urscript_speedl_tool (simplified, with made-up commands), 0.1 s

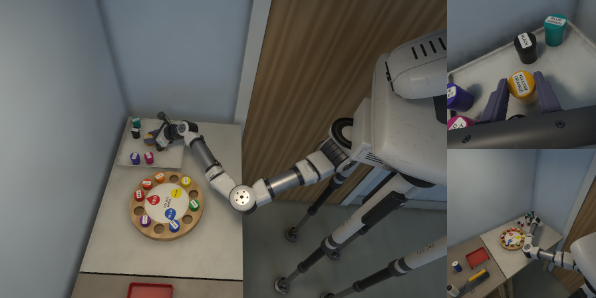R -248 981 786, -79 57 24, 30 2 95, 35. Base. Camera 1029, 6 80 60, 100 -8 0

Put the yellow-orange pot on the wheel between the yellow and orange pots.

speedl(in_tool([0.034, -0.002, -0.018, 0.00, 0.00, 0.00]), a=5)
rq_move(196)
set_base([0.000, 0.000, 0.00])
